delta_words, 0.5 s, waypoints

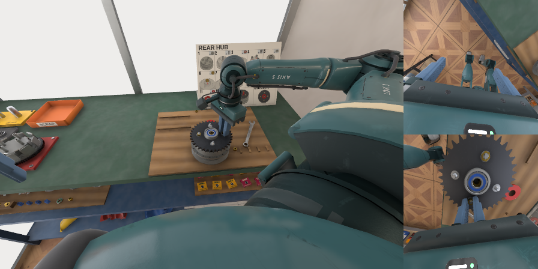R 78 373 372, 0 100 0, -55 0 84, 12. L -353 226 86, 0 100 0, 79 0 62, 110. Base. Head -38 47. Camera 487, 0 73 69, 100 0 0

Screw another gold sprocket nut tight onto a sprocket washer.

R right 0 open 15 L right 0 B500500500 E501500
